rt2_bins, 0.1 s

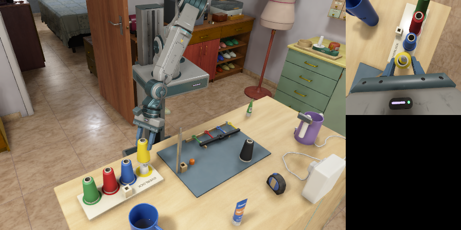R 491 -322 161, 22 -35 -91, -85 -52 -1, 43. Base. Camera 1194 -601 839, -71 41 -58, 48 88 3

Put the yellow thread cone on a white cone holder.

0 129 128 125 128 128 128 173 128 128 128
